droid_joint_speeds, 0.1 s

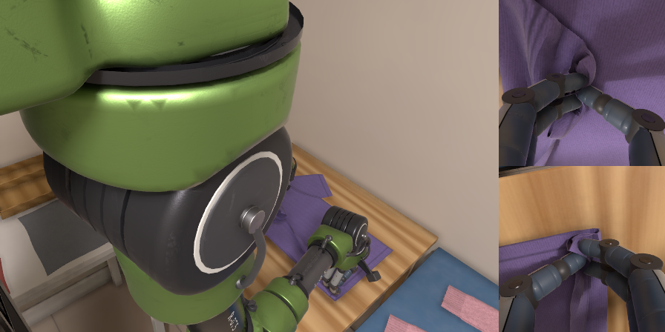R joints -11 5 86 -9 -60 -162, 529 -147 24, -13 1 -99, -99 8 13, 0, tips 0 -5 141, 12 5 144, -12 6 144. L joints -8 18 70 -8 -56 -166, 609 156 30, -13 -1 -99, 99 7 -13, 0, tips 0 5 141, 12 -5 144, -12 -6 144. Torso joints 716. Base. Camera -9 -394 819, 53 57 -63, 76 -65 5

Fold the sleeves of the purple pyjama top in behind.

[-0.01, 0.01, -0.01, 0.00, 0.00, 0.01, 1.00, 0.000, -0.033, 0.023, 0.000, 0.032, 0.024, 0.000, 0.030, 0.021, 0.00, 0.00, 0.00, 0.00, 0.00, 0.00, 1.00, 0.000, 0.032, 0.037, 0.000, -0.029, 0.014, 0.000, -0.026, 0.014, 0.000, 0.000, 0.000, 0.00]
